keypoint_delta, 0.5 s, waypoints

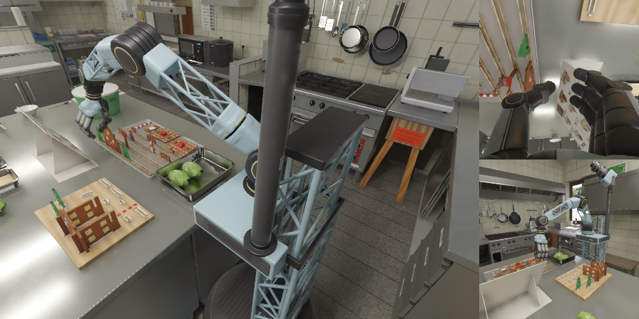R -681 573 1057, -25 97 7, -59 -9 -80, 29, tips 0 -19 176, 30 34 178, 0 34 178, -30 34 178. Base. Camera 794, 2 57 82, 100 -3 0

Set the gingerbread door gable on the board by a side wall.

R475519655476492509482492516t500500500i500499500m500500500r500500500 B500500500
